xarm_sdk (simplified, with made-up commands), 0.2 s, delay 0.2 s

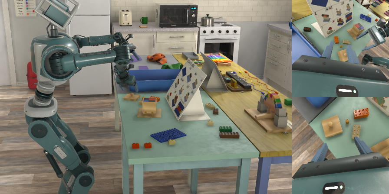R 458 94 103, 34 50 -80, 82 -58 -1, 85. L 529 288 250, 42 -71 -57, -86 -51 0, 42. Base. Camera 82 -2049 797, 21 92 -32, 98 -22 1
right.set_servo_cartesian([458.4, 93.7, 103.1, -179.6, -37.2, 54.6])
right.set_gripper_position(660)
left.set_servo_cartesian([529.4, 287.6, 249.6, 179.8, -55.6, -59.4])
left.set_gripper_position(327)
base.move(0.0, 0.0, 0.0)

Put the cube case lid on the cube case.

right.set_servo_cartesian([447.5, 150.7, 91.9, -179.2, -39.9, 49.4])
left.set_servo_cartesian([529.3, 287.6, 250.0, 179.9, -55.6, -59.4])
base.move(0.2, -0.1, 0.0)
